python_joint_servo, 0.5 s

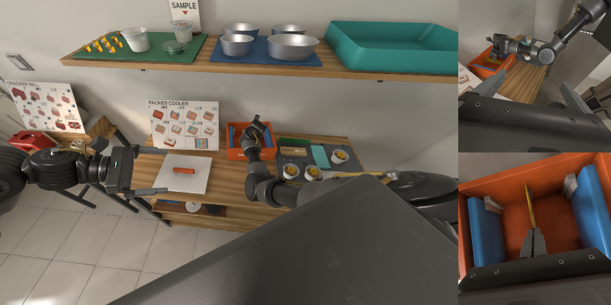R joints 31 -6 23 73 38 -63 142, 653 -409 92, 48 -19 -86, -38 -92 -1, 2. L joints 51 37 -38 126 -67 13 -117, 400 50 404, -14 -89 -43, -97 21 -13, 110. Torso joints 929. Base. Camera 119 -30 777, 56 -25 -79, -41 -91 0
right.servo_j([0.535, -0.104, 0.397, 1.277, 0.659, -1.096, 2.470])
right.gripper.move(0.002)
left.servo_j([0.896, 0.644, -0.670, 2.196, -1.169, 0.234, -2.042])
left.gripper.move(0.110)
torso.move(0.929)
base.move(0.000, 0.000, 0.000)

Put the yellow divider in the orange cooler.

right.servo_j([0.528, -0.113, 0.456, 1.200, 0.552, -1.009, 2.531])
right.gripper.move(0.015)
left.servo_j([0.894, 0.644, -0.671, 2.196, -1.169, 0.233, -2.044])
torso.move(0.930)
